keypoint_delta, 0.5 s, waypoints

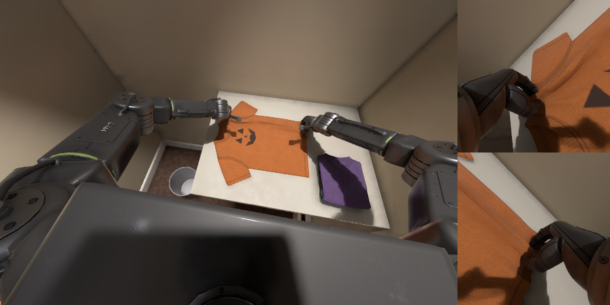R 367 627 443, 0 100 1, 16 -1 99, 26, tips 13 21 104, 17 59 105, 4 60 105, -10 60 102, -23 62 92. L -7 627 507, 0 100 0, -17 0 -99, 14, tips 14 -32 101, 17 -57 104, 4 -60 104, -10 -60 102, -23 -62 91. Base. Camera 639, 0 89 45, 100 0 0

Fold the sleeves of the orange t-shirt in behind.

R500503499499499485503500514t500491502i500507501m500504501r500503500l500503500 L501504500498500495500500504t499504502i500502501m500503501r500508500l500508500 B500500500
